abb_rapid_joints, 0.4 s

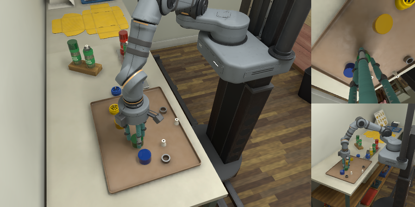R joints 35 -78 58 90 -10 36 34, 494 191 34, 0 0 -100, 1 -100 0, 47. Torso joints 812. Base. Camera 588 718 766, -21 -67 -71, -95 31 0
MoveAbsJ [34.7,-77.6,58.4,90.3,-10.0,36.4,33.7], vmax, fine, tool0;
g_MoveTo 46.6;
Set_torso [812.4];
Set_base [0.0,0.0,0.0];

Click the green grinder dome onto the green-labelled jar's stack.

MoveAbsJ [35.7,-78.0,54.4,92.5,-10.5,38.4,32.6], vmax, fine, tool0;
g_MoveTo 37.5;
Set_base [0.0,-0.1,0.0];
